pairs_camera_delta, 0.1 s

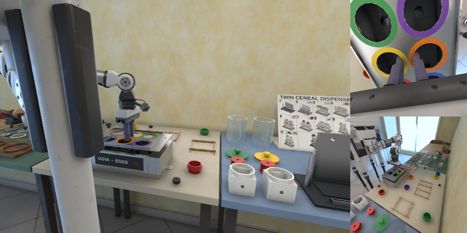R -187 84 731, -1 97 23, -24 22 -94, 20. Base. Camera 370, 1 -97 -23

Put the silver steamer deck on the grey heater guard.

position x=-1 y=+4 z=+0 grip=-20 | base forward=+0 left=+0 turn_left=+0.0
